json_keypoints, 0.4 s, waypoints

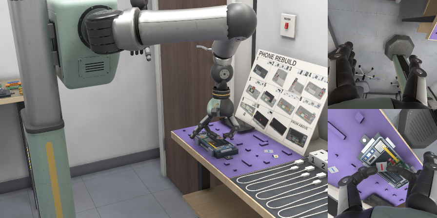R 450 -198 47, -6 -5 -100, -76 66 1, 18, tips 0 -20 129, 23 93 136, 0 16 131, -23 92 138. L 379 349 254, 0 0 -100, 0 -100 0, 126, tips 0 76 145, 23 -74 147, 0 -74 147, -23 -74 147. Base. Camera -225 -1324 632, 36 87 -34, 92 -40 -4
{"right": {"points": [457.1, -191.4, 166.5, 463.8, -210.1, 46.7, 435.3, -185.4, 47.2], "thumb": [0.0, -19.6, 128.9], "index": [23.0, 93.2, 136.4], "middle": [0.0, 15.9, 130.6], "ring": [-23.0, 92.5, 137.5]}, "left": {"points": [379.7, 349.1, 374.4, 379.4, 276.1, 254.4, 379.3, 422.2, 254.4], "thumb": [0.0, 75.7, 144.9], "index": [23.0, -74.0, 146.6], "middle": [0.0, -74.0, 146.6], "ring": [-23.0, -74.0, 146.6]}, "base": [0.0, 0.0, 0.000]}

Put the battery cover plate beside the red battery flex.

{"right": {"points": [427.2, -180.9, 160.3, 438.2, -184.0, 40.3, 415.6, -181.1, 40.3], "thumb": [0.0, -18.1, 128.1], "index": [23.0, 94.0, 135.7], "middle": [0.0, 14.2, 129.8], "ring": [-23.0, 96.9, 133.8]}, "left": {"points": [379.6, 348.8, 374.6, 379.4, 275.8, 254.5, 379.3, 421.9, 254.6]}, "base": [0.0, 0.1, 0.000]}
